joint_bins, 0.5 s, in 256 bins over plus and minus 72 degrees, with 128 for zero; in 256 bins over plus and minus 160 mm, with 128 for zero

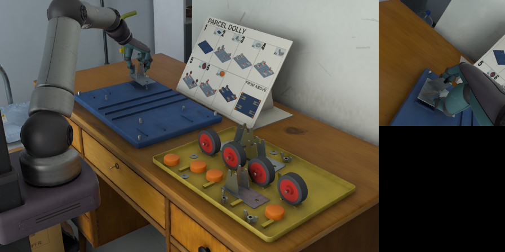R joints -51 50 -8 56 -26 52 60, 586 458 82, -1 0 -100, 100 -1 -1, 32, tips 14 23 124, 24 70 126, 6 70 126, -10 43 55, -22 42 51. Torso joints 526. Base. Camera -258 -977 661, 54 71 -44, 80 -60 0

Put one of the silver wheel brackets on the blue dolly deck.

128 128 128 128 128 128 128 45 128 127 129 128 128 128 128 128 128 128 128 128 128 128 128 128 128 128 128
